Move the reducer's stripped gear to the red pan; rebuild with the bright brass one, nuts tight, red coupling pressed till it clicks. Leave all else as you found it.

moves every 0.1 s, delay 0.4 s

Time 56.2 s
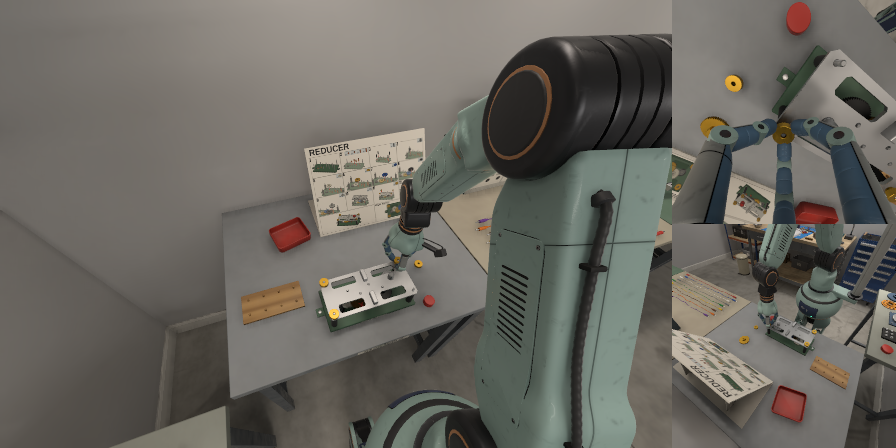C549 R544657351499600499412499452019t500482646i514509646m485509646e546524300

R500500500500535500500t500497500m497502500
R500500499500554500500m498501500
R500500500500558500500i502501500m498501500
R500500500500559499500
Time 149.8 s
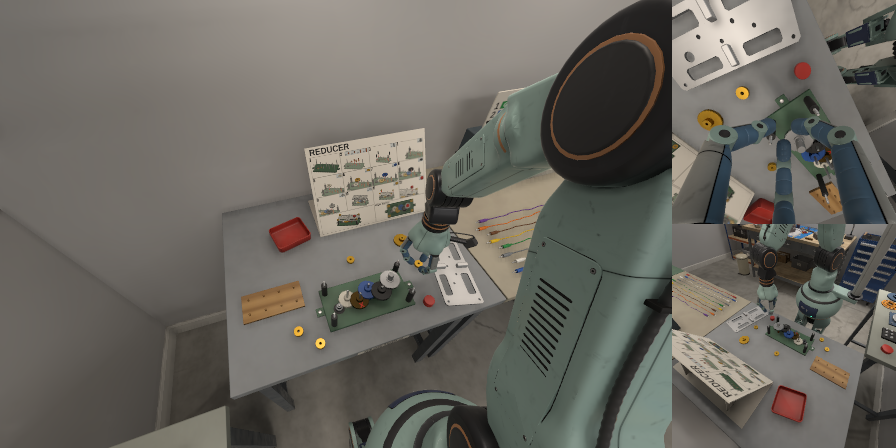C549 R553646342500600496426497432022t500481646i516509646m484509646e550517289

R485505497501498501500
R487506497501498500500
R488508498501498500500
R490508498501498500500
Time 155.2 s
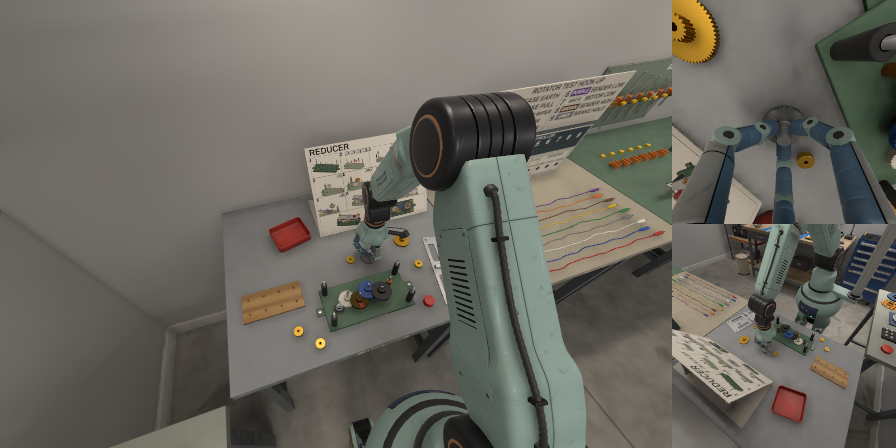C549 R527672368500600499432499426017t500483646i514509646m485508646e536540316

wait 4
R500501501
hold
hold
hold
R500492500
R500485499500501500500t500496500i504502501m496502500
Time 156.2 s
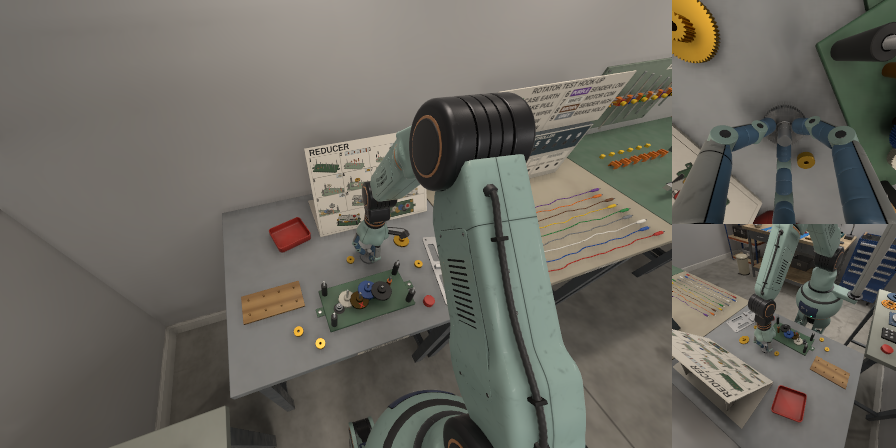C549 R527673368500600499432499426023t500481647i516510646m483510647e536541316

R501480498500504500500
R501477496500509500500i503502500m497502500
R502474485500517500500
R503473473500523500500
R505475465500526500500
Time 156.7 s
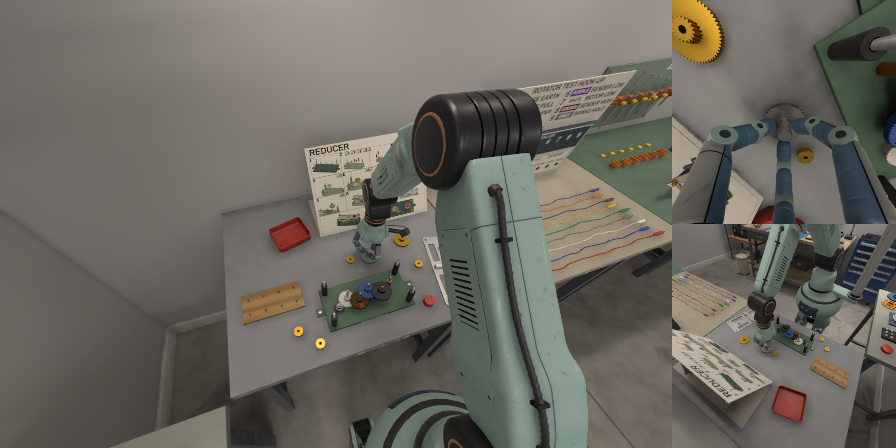C549 R527669368500600499432499427024t500480647i517510646m483510647e536539315

R505479460500527500500
R505486457499527500500
R506494456499527500500
R506505460499527500500
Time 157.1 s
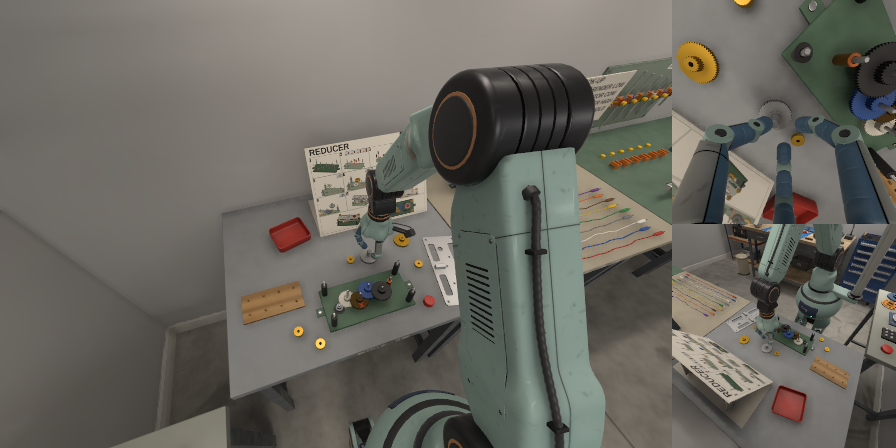C549 R527658362500600500416500445031t500477647i520512646m480512647e538529306

R504514466499526500500
R503518477499523500500
R502517488499519500500t500506500i496497500m505497500
R501516495499511500500
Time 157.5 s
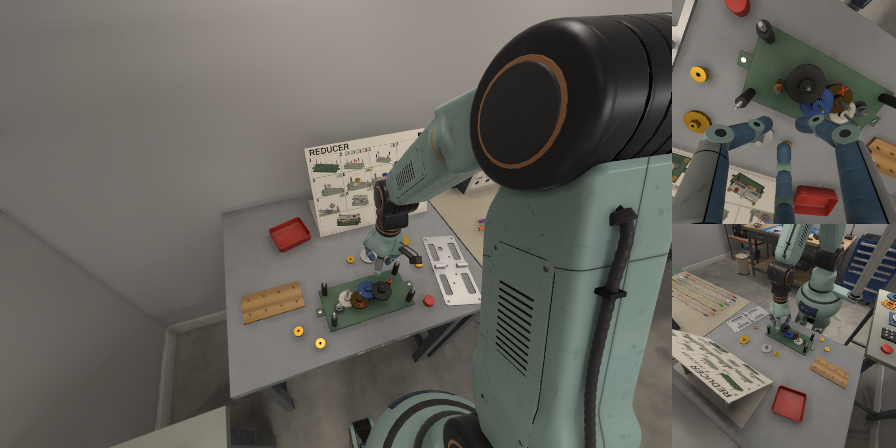C549 R530652343500600500401500484031t500477647i520512646m480512647e540519292

R500513499t500506500m505497500
R500507500t500506500i496498500m505497500
R500502500t500506500i496498500m505497500
Rt500500499i496498500m501500499
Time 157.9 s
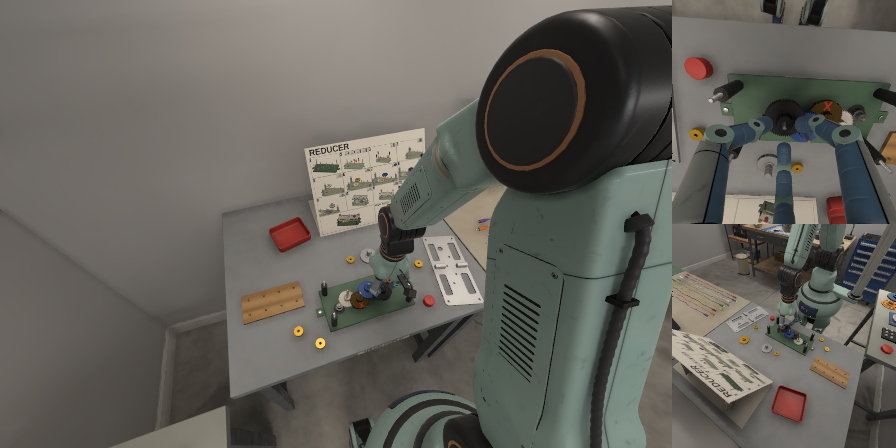C549 R531659332500600499402500519029t500478647i519511646m480511647e540519292

Rt500503498i497498498m505497497
Rt500509496i492495495m511493494
Rt500512495i489493494m514492493
hold
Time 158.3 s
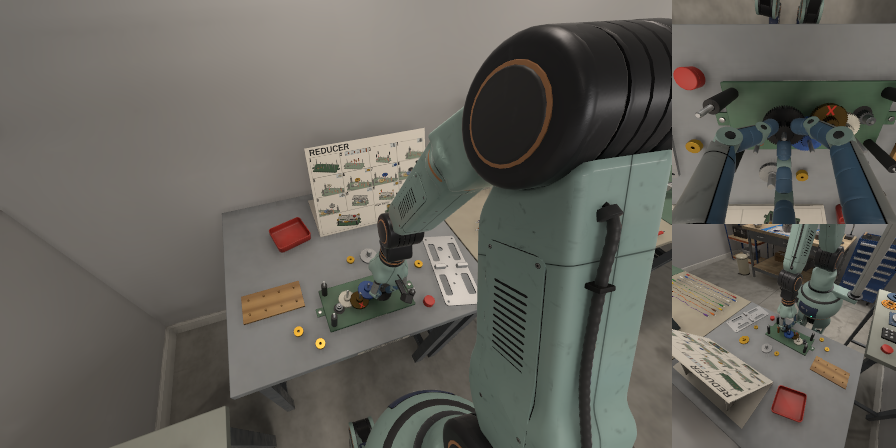C549 R531662332500600499402500522018t500484648i515509647m485509648e539521295

R500500500
Ri489494494
R500495500
R500489500
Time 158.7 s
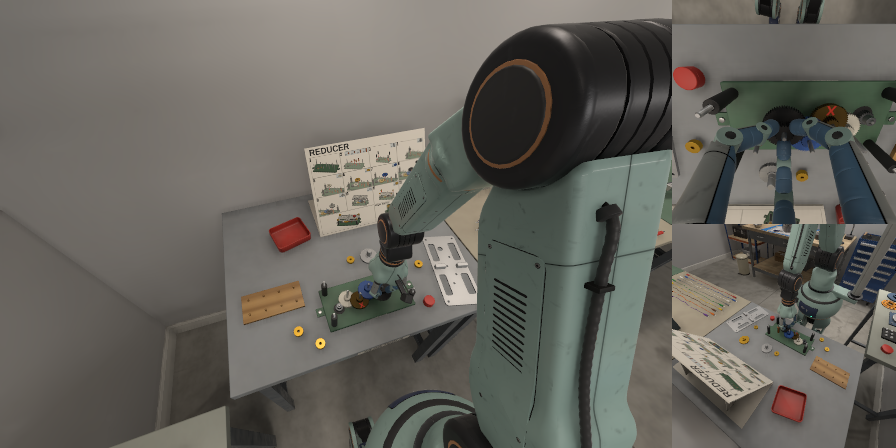C549 R531662332500600499402500522016t500485647i514508646m486508647e539521295

R500485500
R500484500
R499486500
R499489500
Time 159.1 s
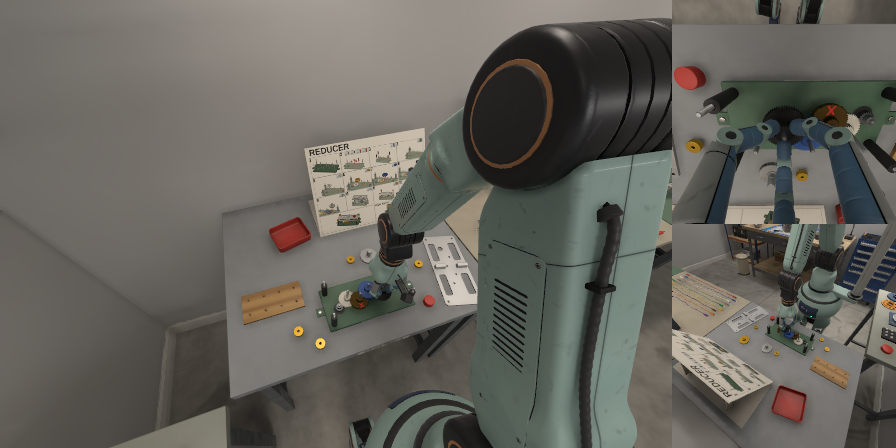C549 R531661332500600499402500522015t500486647i514508646m486508647e539521294

R500494500
hold
hold
hold
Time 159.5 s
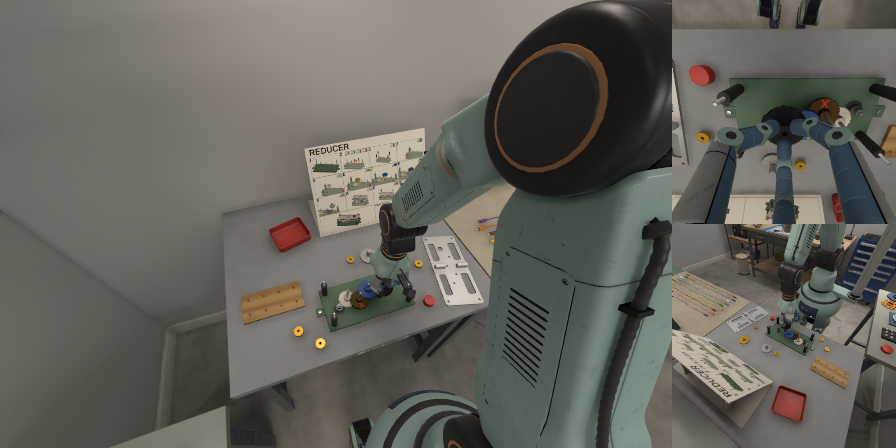C549 R531655332500600499402500522015t500486647i514508646m486508647e540517289

R494496504
R487492510
R477492517
R468495524
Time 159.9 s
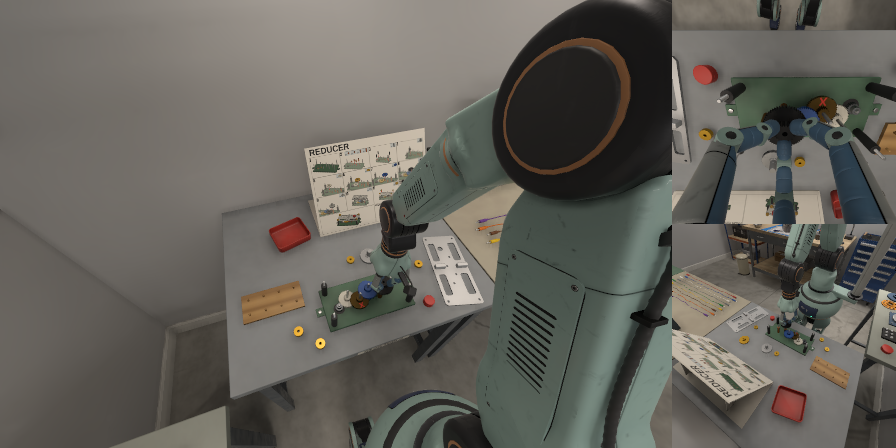C549 R531653332500600499402500522015t500486647i514508646m486508647e541517287

R464502527
R463509528500500500500
R464515527i488493493m513491493
R465520526
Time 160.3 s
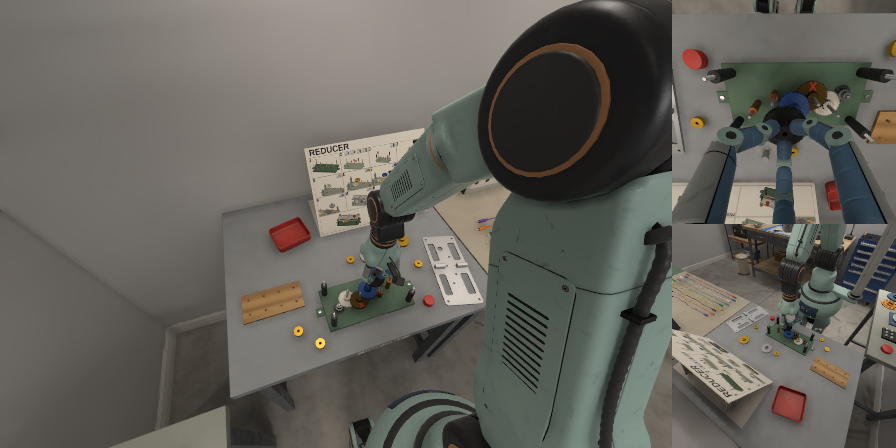C549 R524651338500600499402500522015t500486647i514508646m486508647e538517288

R468525524t500512494i487492492m514490492
R473528521t500513494i485491492m516490491
R480528515t500514493i485491491m517490490
R488526509
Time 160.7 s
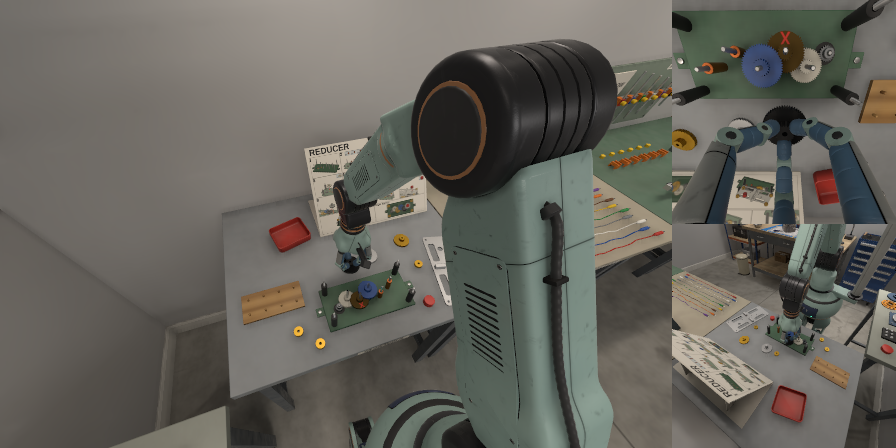C549 R506657351501600498402501522015t500486647i514508646m486508647e527528301

R495521504
R499514500t500510495i488493493m513492493
R500507499t500503498i496497498m505497498
Rt500499500i501501500m499500500
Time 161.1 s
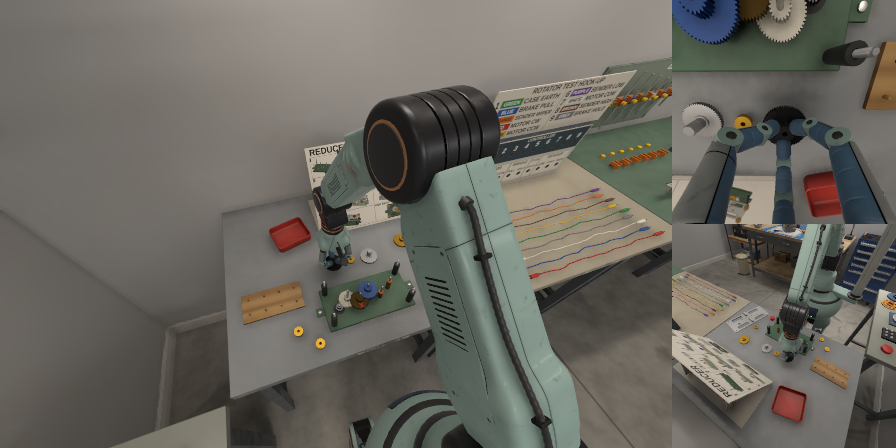C549 R497667358501600498402501522015t500486647i514508646m486508647e522536308

Rt500497500i503502500m497502500
Rt500496500i504503500m496502500
Rt500492500i507504500m494504500
Rt500494500i504502500m496503500
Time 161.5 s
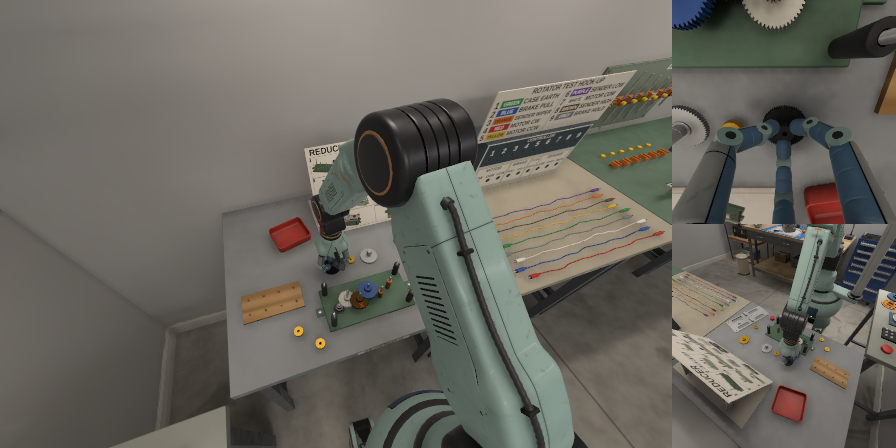C549 R496673359500600499402500522016t500485647i515508646m486508647e519541311

hold
hold
hold
R501492500500499499500t500501499m501499499
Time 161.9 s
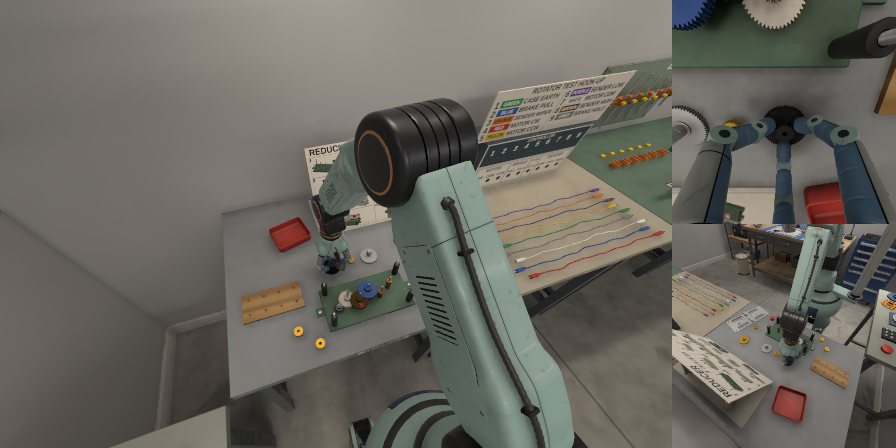C549 R496673359500600499402500522028t500478647i520512646m481511647e519541311

R502483499500496499500t500501500i499499501m501499500
R508474493500486500500
R515469485500477501500i499500500
R524470477500473501500
R530475472500472500500
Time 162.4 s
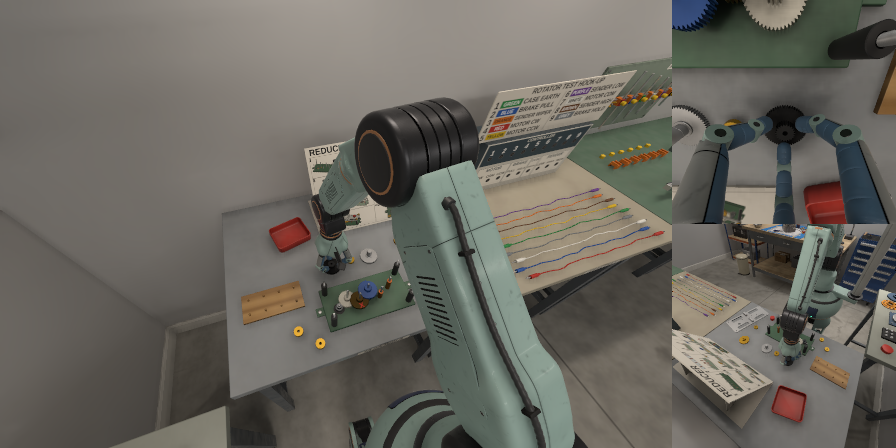C549 R497671358501600499402501521031t500477647i521512646m480512647e520540311

R534481468500472499500
R535489467499472499500
R531500470499472500500
R526511475500473500500
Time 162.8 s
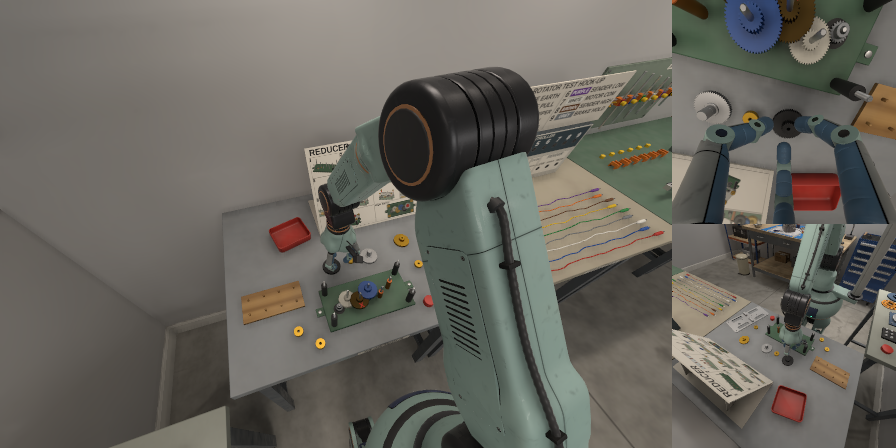C549 R503659352500600500400500492029t500478647i520511647m480511647e526529302

R517518485500475500500
R507521494499479499500t500505500i496497500m505497500
R502520498499488499500
R500516500500495500500t500505500m505497500
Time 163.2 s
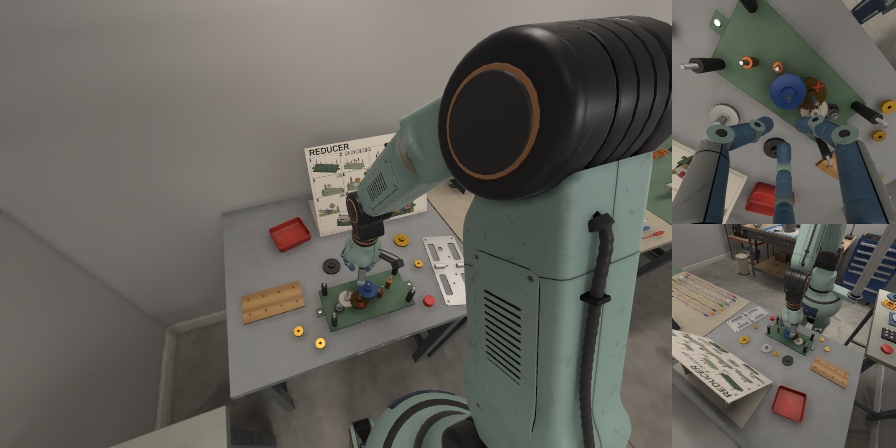C549 R517654338500600500413500450029t500478647i520512646m480511647e534520292

R500508500t500505500i496498500m505497500
Rt500505500i496498500m505497500
R500500500t500505500i496498500m505497500
Rt500502499i499499499m503498498
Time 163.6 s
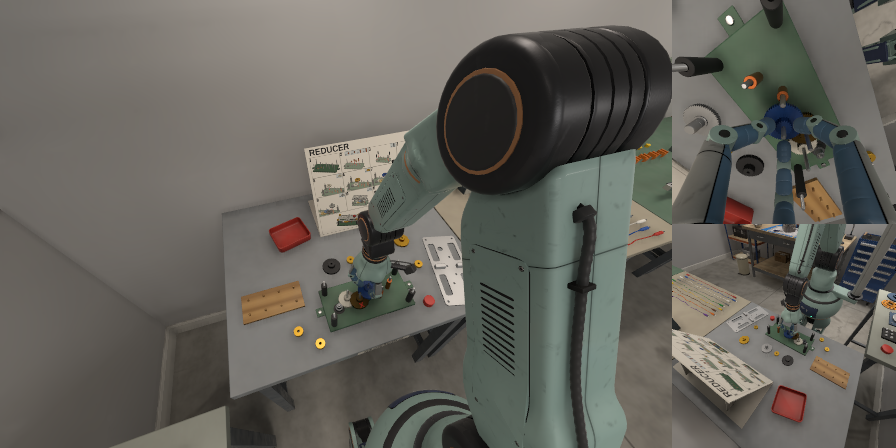C549 R522663334500600499432499427021t500482647i517509647m484509647e534523297

Rt500507497i493496496m509495495
Rt500511494i486492492m515491491
Rt500514492i483491490m518489489
hold
